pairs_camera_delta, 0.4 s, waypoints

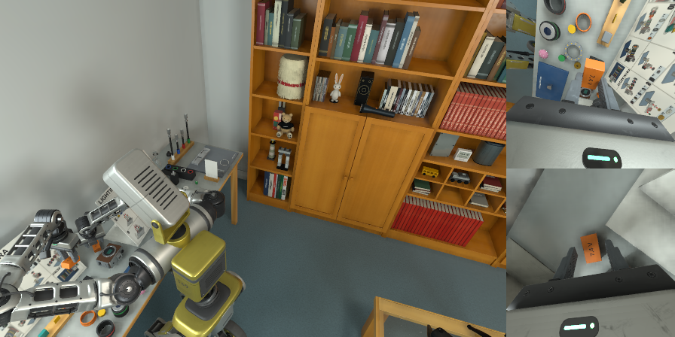R -751 351 1428, -22 55 80, 83 -32 45, 52. L -669 326 1103, -4 78 62, -98 -14 11, 30. Base. Camera 1227, 3 -78 -62

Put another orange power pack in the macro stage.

R: position x=+0 y=+10 z=+8 rotation rx=+0.0 ry=-0.1 rz=+0.1 | L: position x=+0 y=+0 z=+0 grip=-10 | base forward=+0 left=+0 turn_left=+0.0
